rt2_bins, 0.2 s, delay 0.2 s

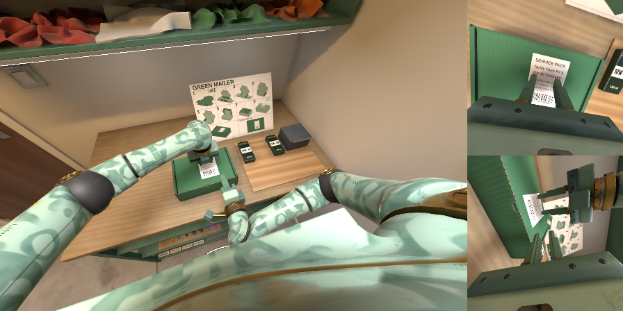R 374 -68 981, 98 2 -21, 21 2 98, 16. L 491 -19 963, 20 0 -98, 2 -100 0, 34. Base. Camera 98 -22 1514, 57 -18 -80, -30 -95 0

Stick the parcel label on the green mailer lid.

0 134 91 140 128 128 128 218 127 128 121 128 127 128 176 128 128 128
